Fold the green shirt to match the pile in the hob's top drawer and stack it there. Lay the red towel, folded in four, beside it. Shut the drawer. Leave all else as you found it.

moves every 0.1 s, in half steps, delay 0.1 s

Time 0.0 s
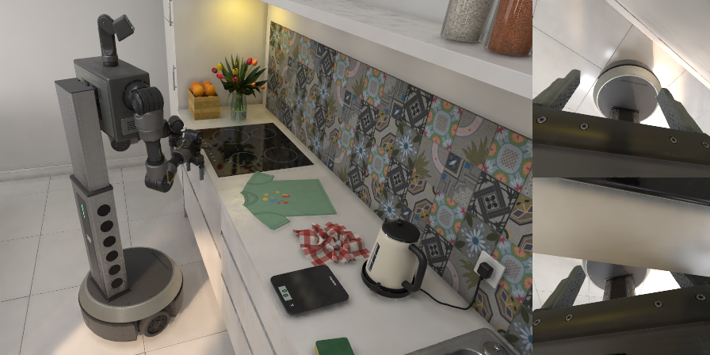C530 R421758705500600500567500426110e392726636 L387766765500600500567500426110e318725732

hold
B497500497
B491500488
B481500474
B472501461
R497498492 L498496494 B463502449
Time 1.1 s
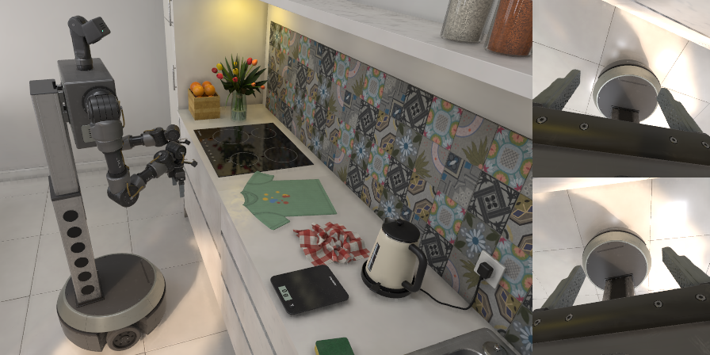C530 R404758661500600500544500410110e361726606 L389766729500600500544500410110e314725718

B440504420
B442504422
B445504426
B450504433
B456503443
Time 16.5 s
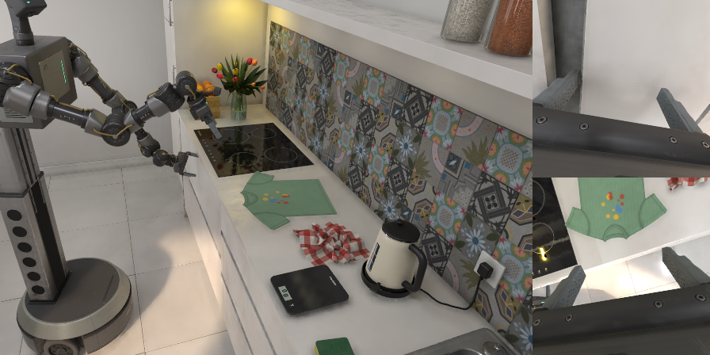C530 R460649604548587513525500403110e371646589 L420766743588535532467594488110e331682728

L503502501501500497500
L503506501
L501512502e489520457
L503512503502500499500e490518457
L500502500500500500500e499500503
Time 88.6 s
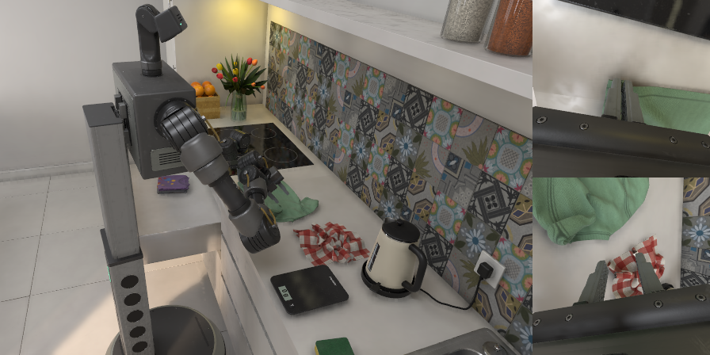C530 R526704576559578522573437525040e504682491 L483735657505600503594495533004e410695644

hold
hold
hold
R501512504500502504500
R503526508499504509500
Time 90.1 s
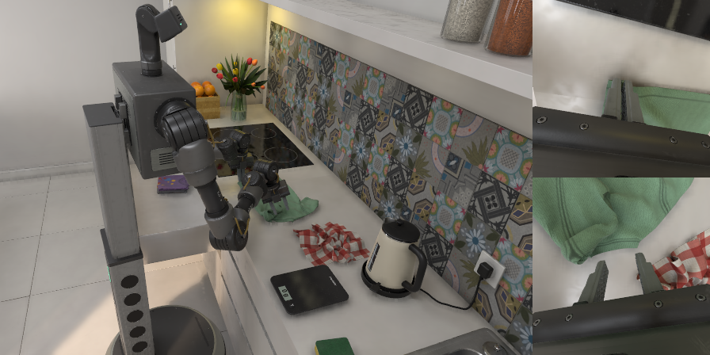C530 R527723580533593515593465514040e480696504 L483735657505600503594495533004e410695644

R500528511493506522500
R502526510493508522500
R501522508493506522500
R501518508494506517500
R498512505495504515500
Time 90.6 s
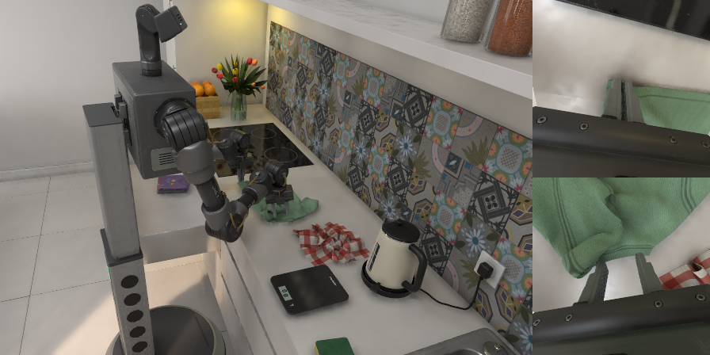C530 R528730583515599508598484510040e475696517 L483735657505600503594495533004e410695644

R497508503495504510500
hold
R501502502
R500500500500500500500
R500500500
hold
R501502502499500503500
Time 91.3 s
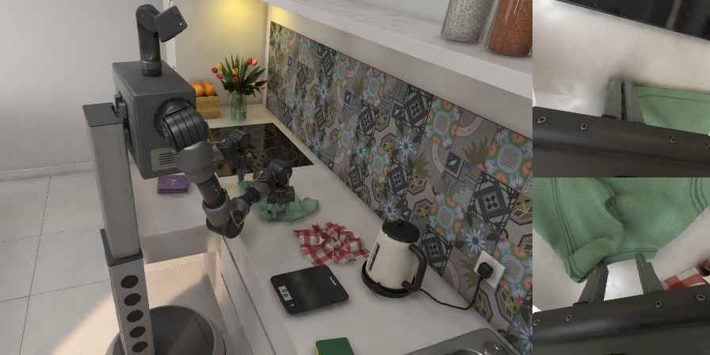C530 R527731583509599505599490508040e475695522 L483735657505600503594495533004e410695644

R501508504498500505500
R500514506496498508500
R500520506495498510500
R500520506495498510500
R500518504495498508500
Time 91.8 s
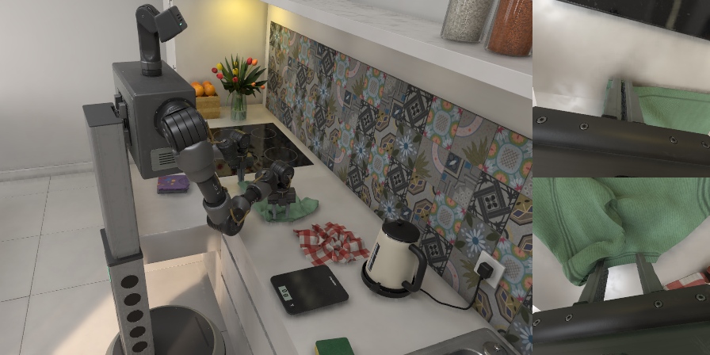C530 R527734584505600503599495509040e476694525 L483735657505600503594495533004e410695644

R499512503496498506500
hold
hold
hold
hold
R500502500
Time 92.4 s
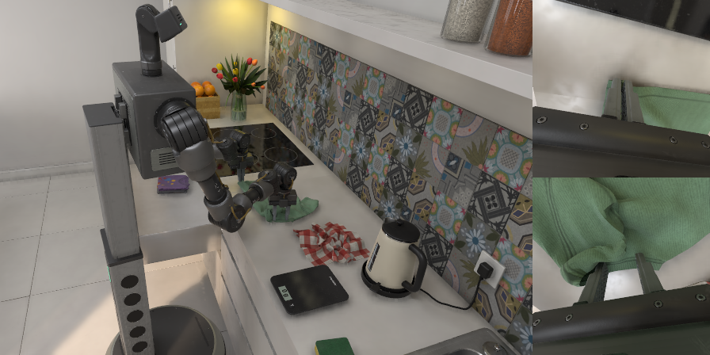C530 R527736585500600500599500510040e476693528 L483735657505600503594495533004e410695644

R500504500
hold
hold
R500502500
R500504500500500500490
R500504500500500500490
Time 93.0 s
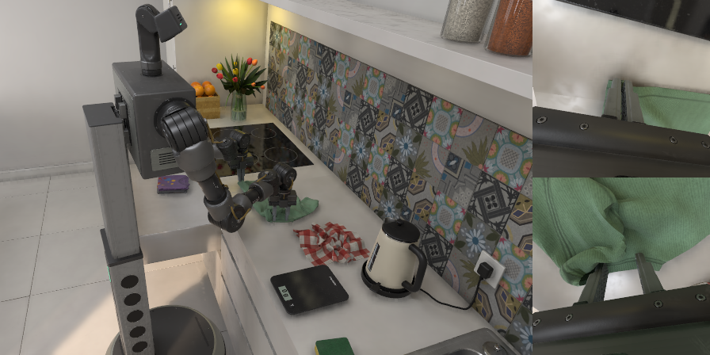C530 R527737585500600500599500510040e476693528 L483735657505600503594495533004e410695644

R500502500500500500490
hold
R500504500500500500494
hold
hold
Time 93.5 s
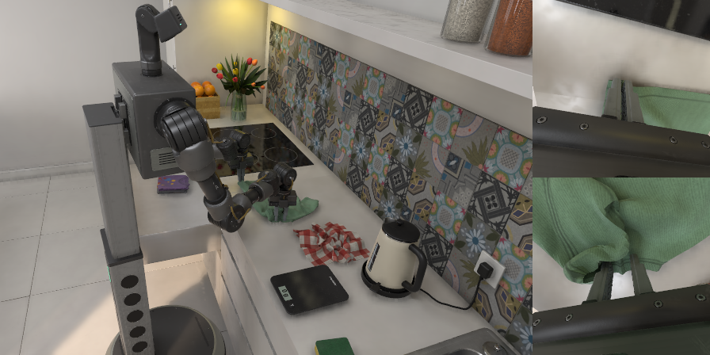C530 R527737585500600500599500510024e476693528 L483734657505600503594495533004e410695644

hold
R500504500500500500492
hold
hold
hold
R502504499500502500493
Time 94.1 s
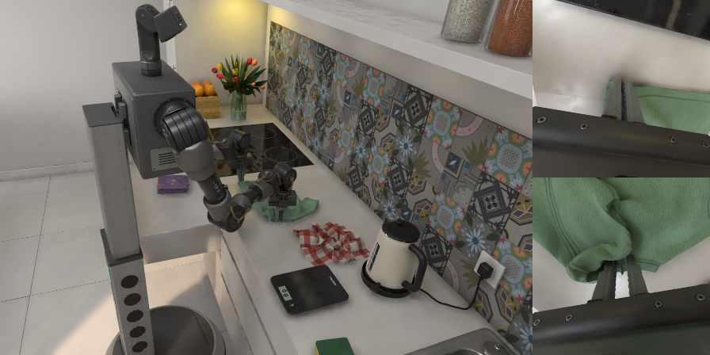C530 R527737585499600500599500510016e476693529 L483734657505600503594495533004e410695644

hold
hold
R502502499499500498500
R501504497499500498497
hold
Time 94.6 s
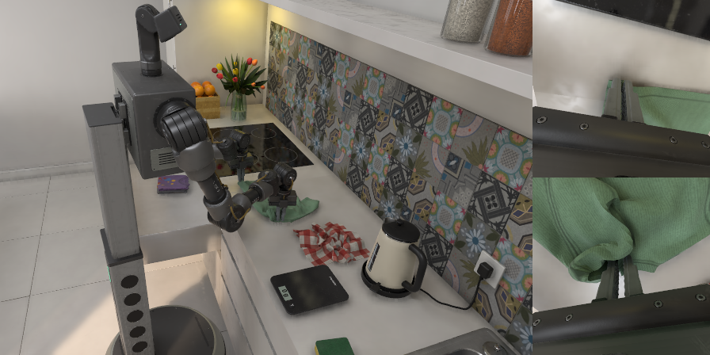C530 R527737585500600500600500510003e476693529 L483734657505600503594495533004e410695644

R499504498500500500504
hold
R500504500498500501495
hold
hold
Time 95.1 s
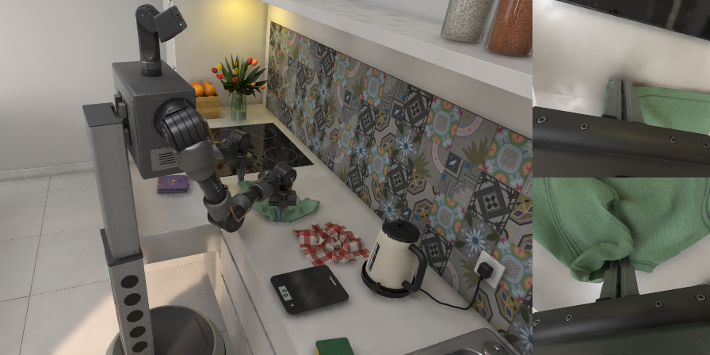C530 R527737585500600500600500510002e476694528 L483734657505600503594495533004e410695644

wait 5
R501498497501498497500
R502496495502498495500
R504492492504496494500
R503488490504496492500
R502488489504496492500
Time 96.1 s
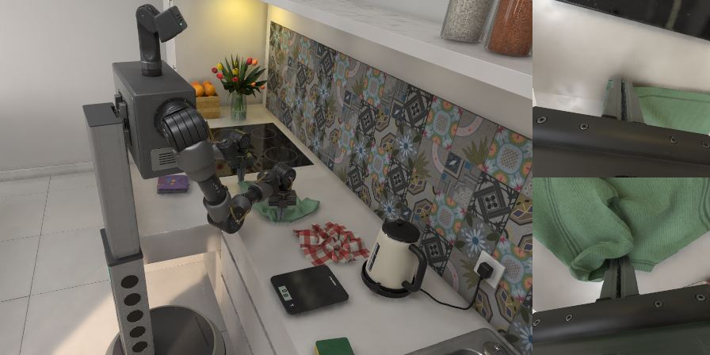C530 R528737585502600501599498511002e476694527 L483735657505600502594495533004e410695644

R502490489504496492500
R504494488504494494500
R506498487502492495500
R506500487501492497500
R505500485499490498500
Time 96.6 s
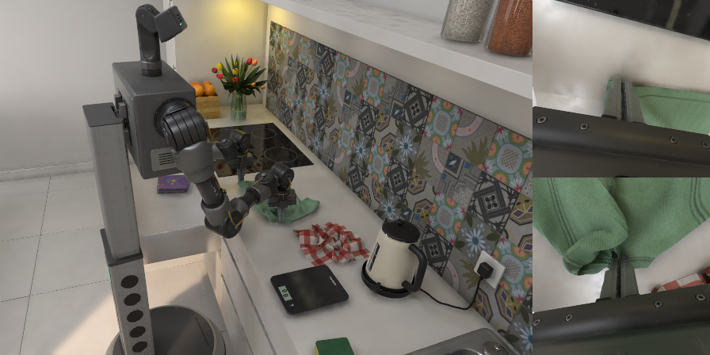C530 R528734582508600505598492515002e474696522 L483734657505600503594495533004e410695644

R505500485498490501500
R506500483498490501500
R506500483500490500500
R506500483499490498500
R508500482499490498500
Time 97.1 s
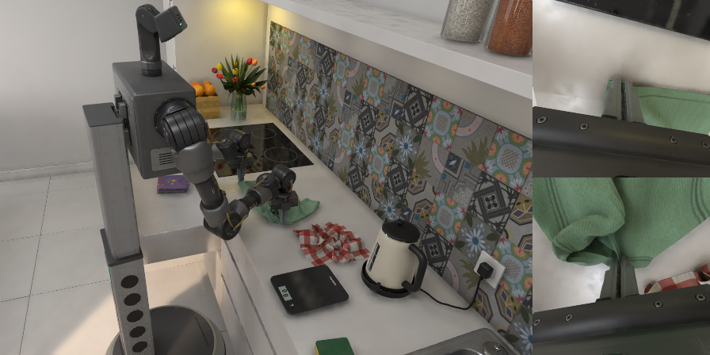C530 R530735578507600505597492523002e473696521 L483735657505600503594495533004e410695644

R508500482497492499500
R506500487500492500500
R505500490500494500500
hold
hold
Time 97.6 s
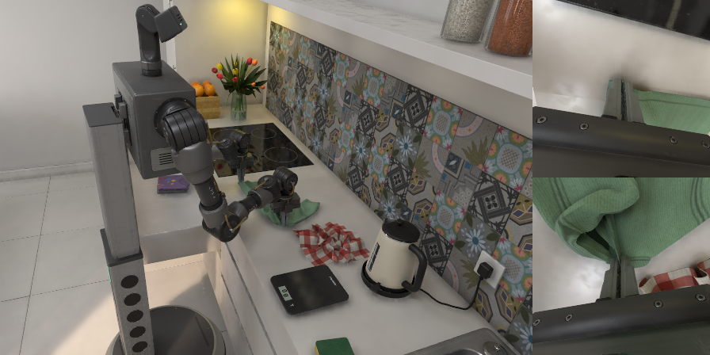C530 R531735575508600505595491530002e472697520 L483735657505600503594495533004e410695644

hold
R500504500496500506500 L503500503500500500510
R500508500493500509515 L508502504500500500524
R500510500495500508512 L515504505
R500508500497500503522 L517504506500500500536
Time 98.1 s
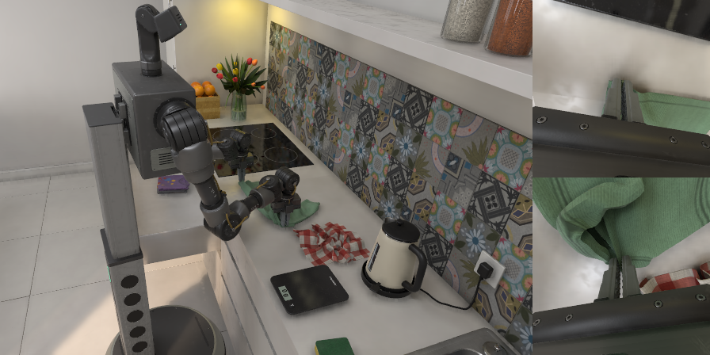C530 R531736574504600502595496531012e473696521 L484735657505600502594495533004e411695644

R500506500 L522502507
R500502500500500500523 L524498508
L528498511
L532498512
R500496500 L535498513502500495500
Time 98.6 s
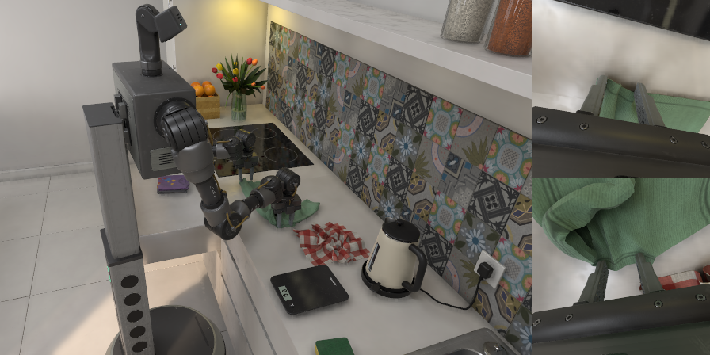C530 R531737574503600501595497531039e474696522 L490735659505600502594495533040e416694642

R500492500 L536492512505500490500
R502488499502500495500 L528488511504500488500
R503484501507500489500 L521482509506500487500
R504476505508498482500 L517478511507498485500
R507468508511496477500 L521472511508500482500
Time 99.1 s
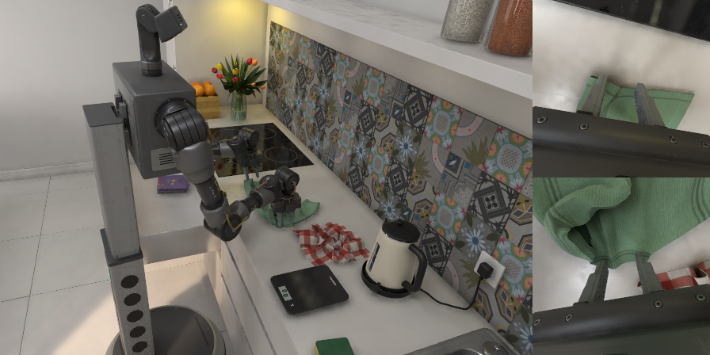C530 R532734574507600504595492531039e473696520 L497732662513599506593486533040e421693640

R510462509512496474500 L524466513508500482500
R512460510513498476500 L527464509508500482500
R516456513513498476500 L529464509508500482500
R517452517513498476500 L531462508509500479500
R519444523512498474500 L532456505508500480500
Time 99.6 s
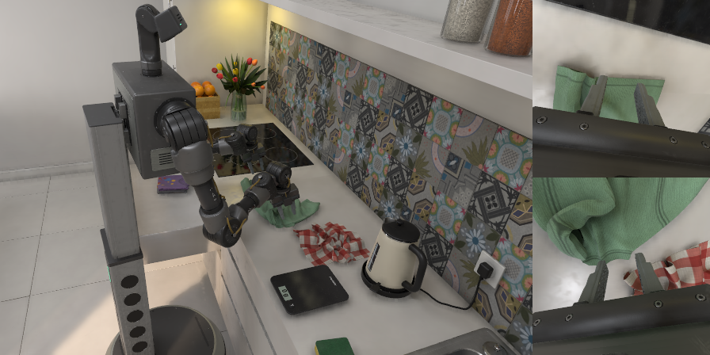C530 R535724577527595514590470531039e474697513 L503724665528595512590470532040e420693640

R523436528510500475500 L534450500506500481500
R525430533509500478500 L539448496504500482500
R526430537509500478500 L542450493505500483500
R528430541509500479500 L543452490505500483500
R528434541508500480500 L541452489505500485500
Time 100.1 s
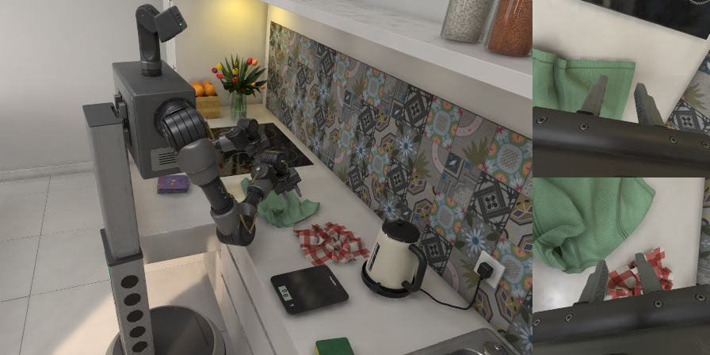C530 R540708585546586521582450528039e485694508 L512712664542589517584455530040e424692639

R527432545508500482500 L539452485503502486500
R527434545506500483500 L539452485503502486500
R524440542507498485500 L536458482501500487500
R522448537506498487500 L534462483502500489500
R517456530505500490500 L527468488503500490500
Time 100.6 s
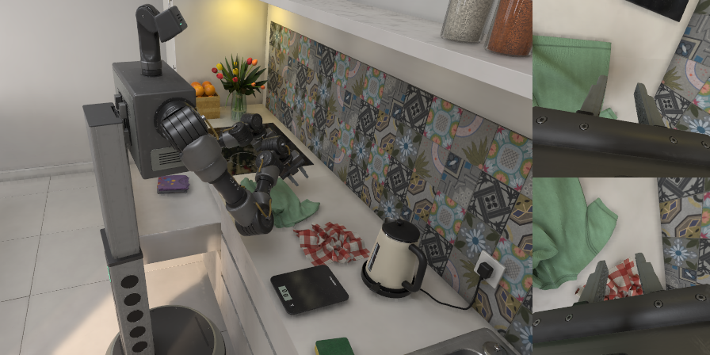C530 R547693595558577526573437525039e500686512 L522702661552583519578445528040e429690639

R513468523504500492500 L520476491
R507482512
L502496499499500498500
hold
hold
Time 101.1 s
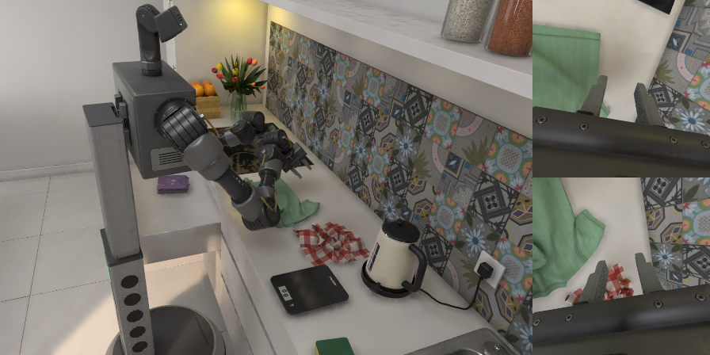C530 R549688599561574528571433524039e505682515 L525698659555581520576442528040e432688639

hold
R500504500 L500504500
R500518500e504514499 L500518500e501516504
R500536500e504534499 L500536500e501534504
R500550500e502548499 L500550500e500550500
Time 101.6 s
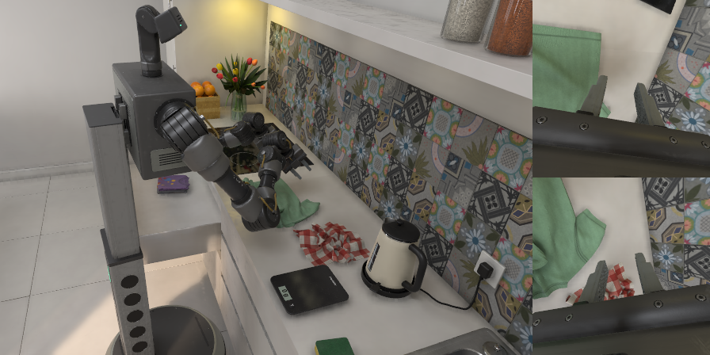C530 R549690599561574528571433524039e505683515 L525700659555581520576441528040e432689638

R500556500e499550496 L503556501e498552490
R500558500e499548496 L500558500e498550488
R497550499e499548498 L499550498e499548496
R499534498e502544506 L500532500e502542516
L500516500e502524518
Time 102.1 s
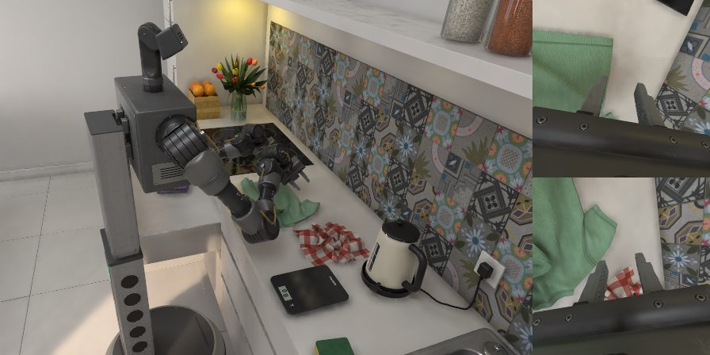C530 R549703599561574528571433523039e505694514 L525713659555581520576442528040e432702637

R501504502
hold
hold
hold
L500500500
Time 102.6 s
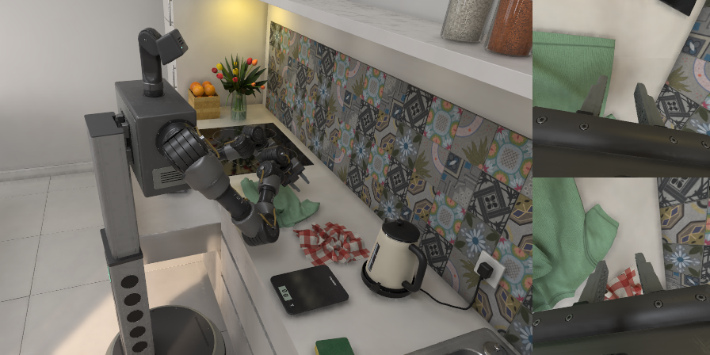C530 R549704599561574528571433524039e505698515 L525714659555581520576441528040e432705639

hold
Re484510508
Re473516514
Re470518517
Re475514518
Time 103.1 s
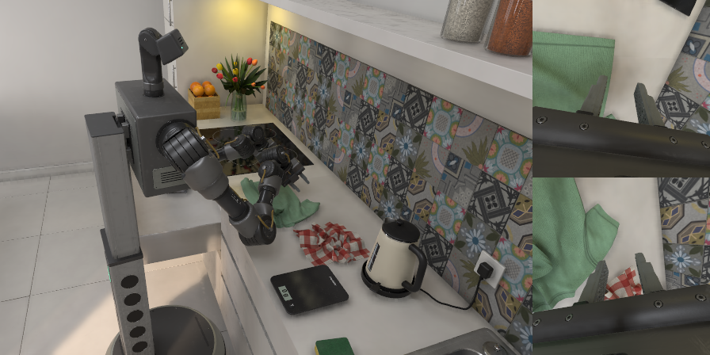C530 R549704599561574528571433524039e503699516 L525714659555581520576441528040e432705639

Re474512522
Re476510526
Re476508528
Re477508530
R503500501501500502490e478504534 L500500500501500502490
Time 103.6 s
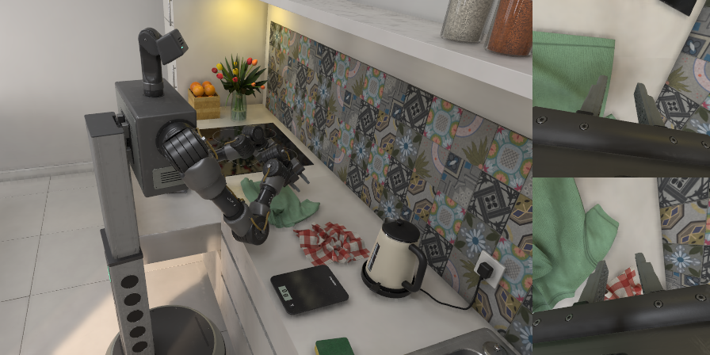C530 R549704599561574528571433523039e497702521 L525714659555581520576441528040e432705639

R508504505500500506500 L501504502500500504500
R516508513500498513500 L502510506497500510500
R521514518502496518500 L502516506494500513500
R527518522504496522500 L503518508494500517500
R527522522504496522500 L503520508494500517500
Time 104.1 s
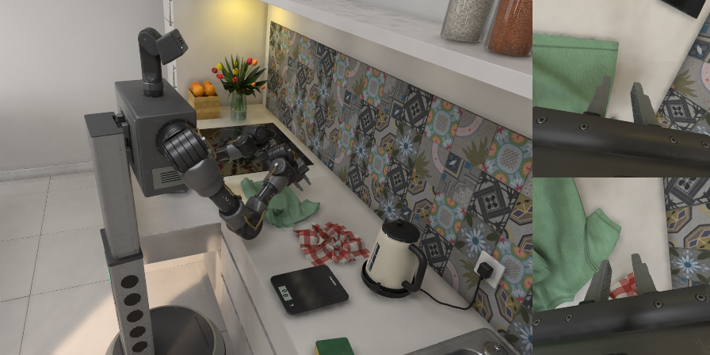C530 R553706601553579530576440524029e491702531 L525716660550585518580447529030e434703640

R527522522502496523500 L503520509494500519500
R525522521502496523500 L505518507494500517500
R523522521502496523500 L505518507494500517500
R523524521504496522500 L503518508494500517500
R520526520504496522500 L503518508494500519500
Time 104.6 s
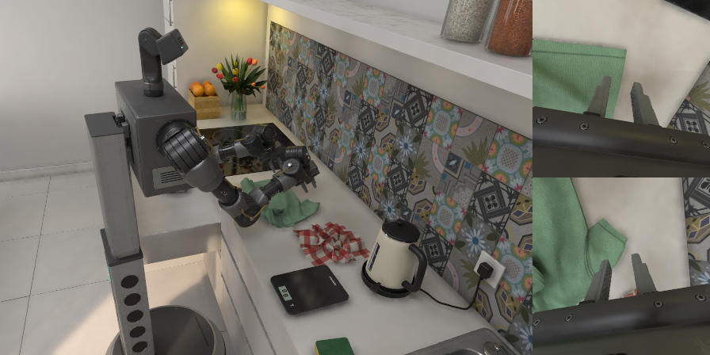C530 R559711607536587533586455526029e490698544 L526721662536592513587461531030e440699641

R520526520505496524500 L503516508494500519500
R518526519502496523500 L502518506494500517500
R516526520502496523500 L503518508494500517500
R515528518500496523500 L503518508494500517500
R514530516498496524500 L503516508494500517500
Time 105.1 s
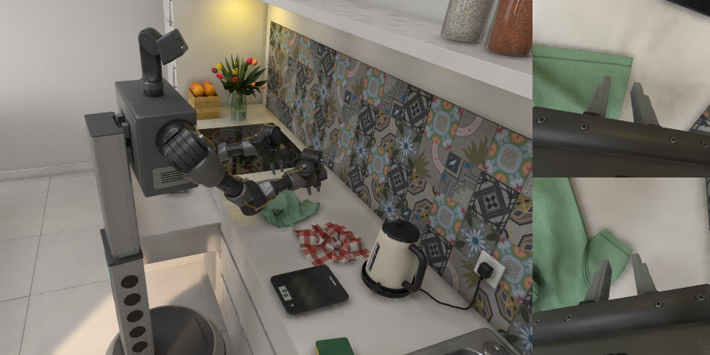C530 R563718612517592536592472528029e495690551 L527725664522597508592477533030e446695642

R514532516496496523500 L503518508494500517500
R512534515496496523500 L503516508494500519500
R511532513497496520500 L503516508494500517500
R509532512497496520500 L502514506493500515500
R506528511498498518500 L500512506494500513500
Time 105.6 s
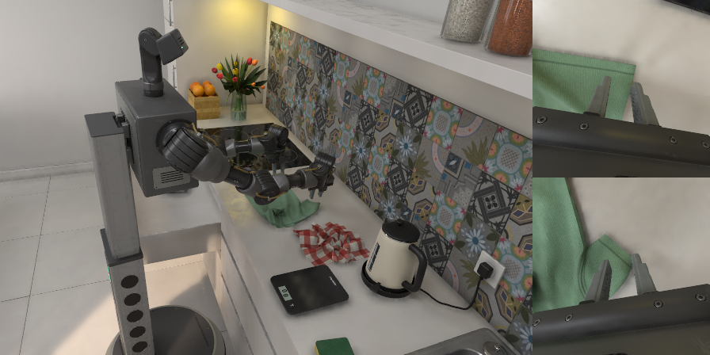C530 R566726616497594534594491532029e506679553 L528730666507600503594493534030e454688642

R505522509499498513500 L500510504498500511500
R502514506499498509500 L501506502498500507500
R501506502
hold
hold
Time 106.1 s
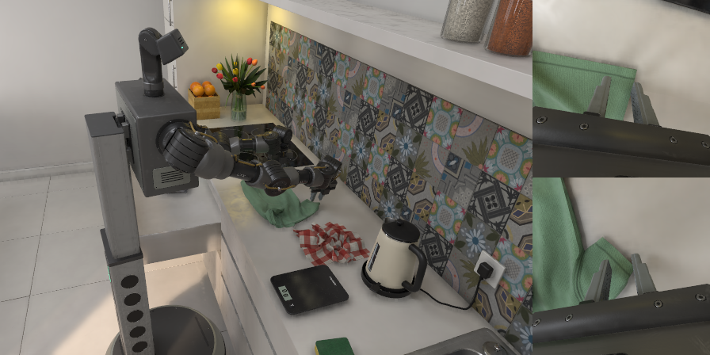C530 R567731617488594533594500534029e514670553 L528732666500600500594500534030e458684641

hold
R497506499 L498506501
R497510499 L499512503
R495516498 L498516501
R495518498 L500518500
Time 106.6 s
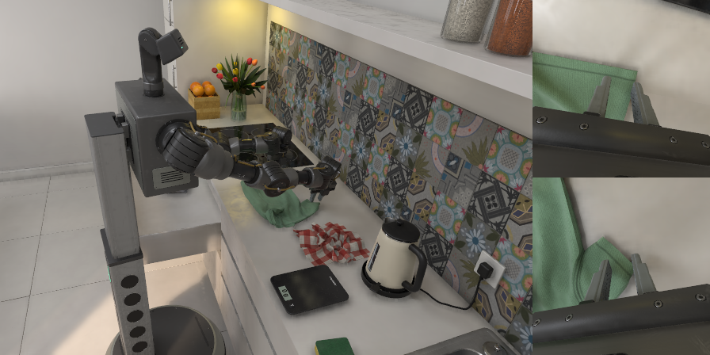C530 R567732617488594533594500534029e514670553 L528733667500600500594500534030e458684641

R495520498 L498520501
R497518499497500499500 L498520501
R500516500 L500516500
R500514500 L499514498
R500508500
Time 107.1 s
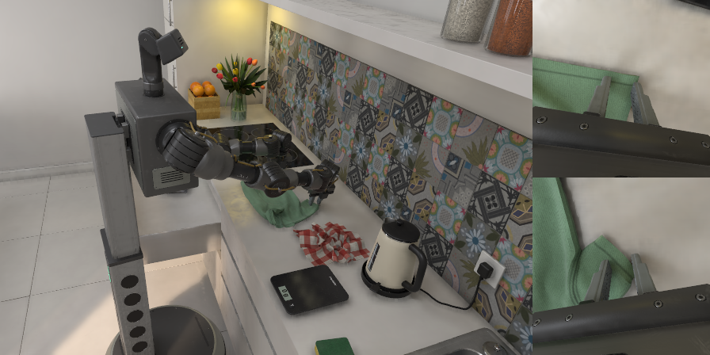C530 R566736617489594532594500534029e514671553 L528737667500600500594500534030e458685640

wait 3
R500504500 L500504500
hold
R500506500
hold
hold
L500506500
hold
hold
R500504500500500500490 L500506500499502503490
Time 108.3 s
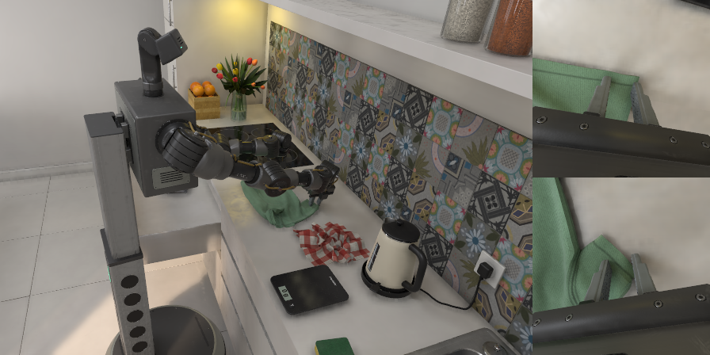C530 R566737617489594532594500534029e515670552 L527737666500600500594500534030e458684639

R500504500500500500490 L500506500499500503490
L500506500500500500490
R501506502500500500503 L500506500500500500490
L500506500500500500503
hold
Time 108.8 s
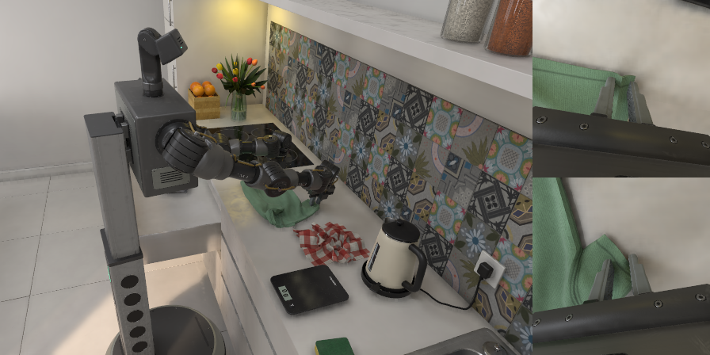C530 R566737617489594532594500534023e515670552 L527737666500600500594500533013e458684639

hold
hold
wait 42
R498504501500500500490 L500506500500500500490
R498504501500500500490 L500506500500500500490
R499506503500500500490 L500506500500500500490
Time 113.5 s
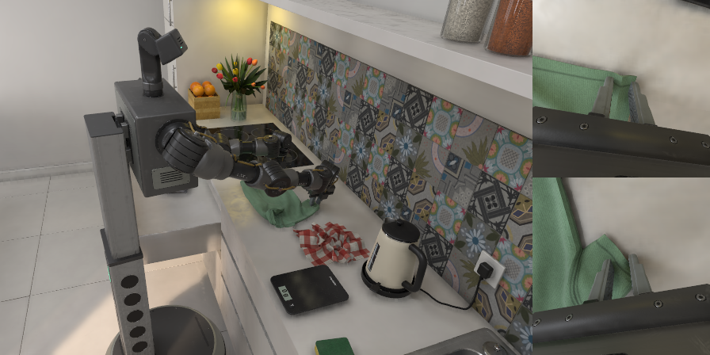C530 R566737617489594532594500534023e515670552 L528738666500600500594500534023e458684639

R501504502
hold
hold
R500506500501500502495 L500506500498500501495
hold
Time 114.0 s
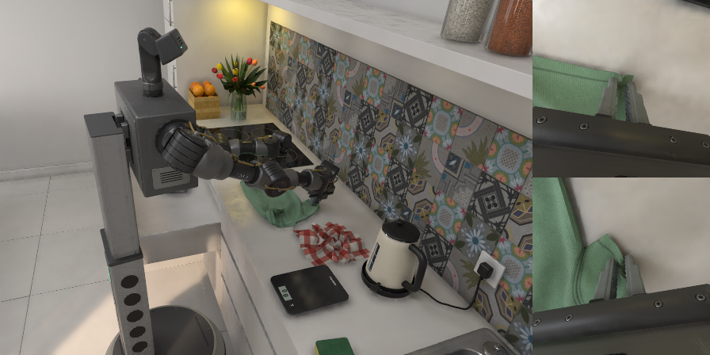C530 R566737617489594532594500534013e515670552 L528738666500600500594500534013e458684639

hold
R501504502
R501504502500500500495 L501506502500500500495
hold
hold
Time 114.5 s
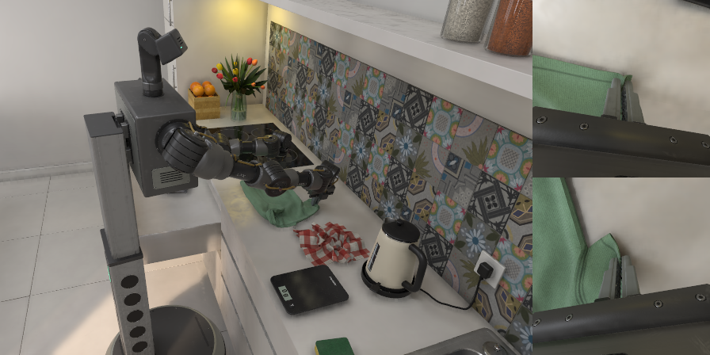C530 R566737617488594532594500534004e515670552 L527738666500600500594500534004e458684639

hold
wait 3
Le490512502
Le484516504
Le482518504
hold
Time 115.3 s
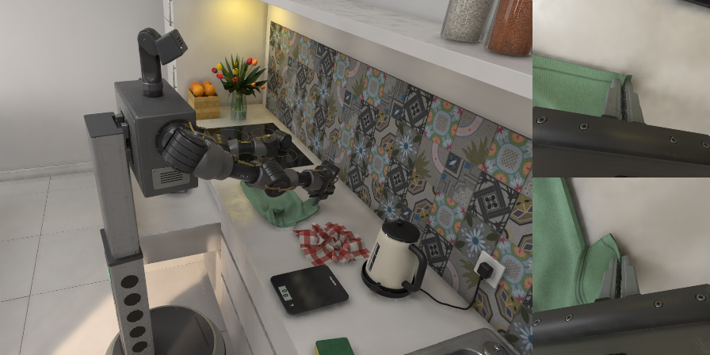C530 R566737617488594532594500534004e515670552 L528737666500600500594500534004e457686640

Le489512504
L500506500500500500500
R498498501502502495500 L500502500501500497500
R495488498505502490500 L498498501502500495500
R489476493508504482500 L496492500503500490500
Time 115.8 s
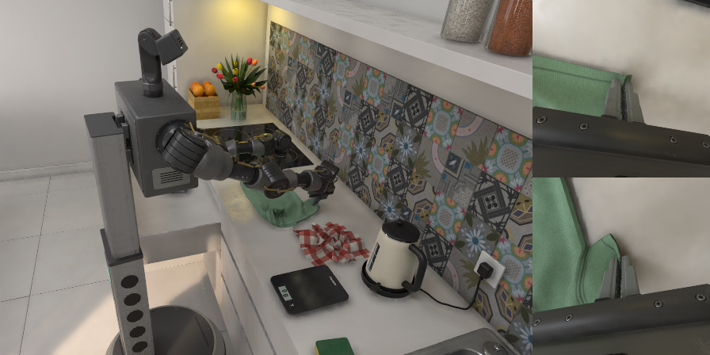C530 R566736617490594533594498533004e514671552 L528737666501600500594499534004e455688641

R486464490511504477500 L496484500504500488500
R479464489509506473500 L493482498505500485500
R477464489509506473500 L493480498506500483500
R474466488506504475500 L490486497506500483500
R474466486504504475500 L492484496508500480500
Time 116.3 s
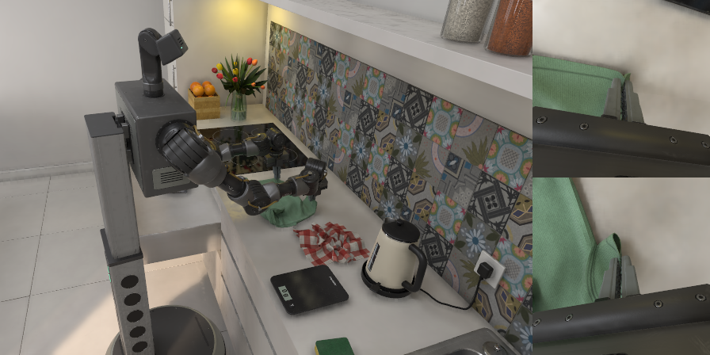C530 R562728614511591540593477528004e498689550 L526734666513599505593487533004e449694639

R470468488504504475500 L490486497507500478500
R469472486504504475500 L488486496509500478500
R467474486504504475500 L488488496507500478500
R467480486504506477500 L490490495507500478500
R467488485504506477500 L490494495508500480500
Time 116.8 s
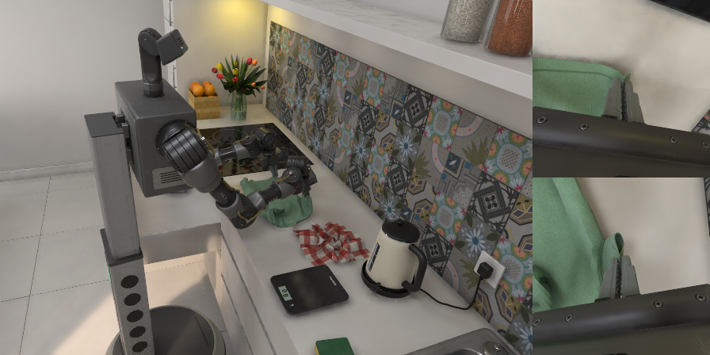C530 R555721611531586541587457524004e487700544 L524730665530595510589469532004e439702637

R465494485502504478500 L490498495509500479500
R462498484503504480500 L490498495508500480500
R462498484501504480500 L488498496508500480500
R460498485501504480500 L488496496508500480500
R460496485501502480500 L488498496508500480500e453522481
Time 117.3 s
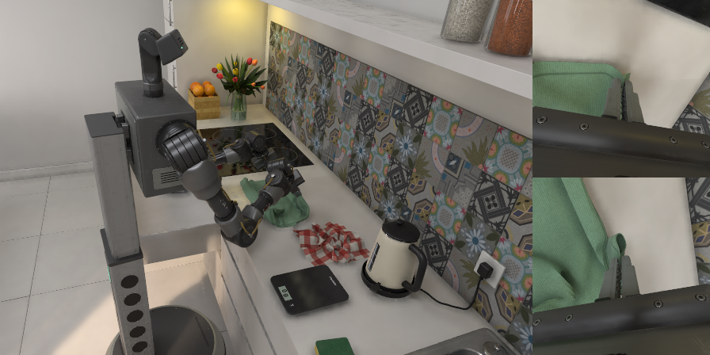C530 R546720607547578541579442520004e487707525 L521729664545588516583452529004e429708633

R460496485501502480500 L490498497508500480500e454520479
R462496484501502480500 L490498497508500480500e456518478
R462500484502504482500 L490498495506500481500e460516472
R464504483501502487500 L490500495505500483500e463514475
R463508486502502489500 L489502498505500483500
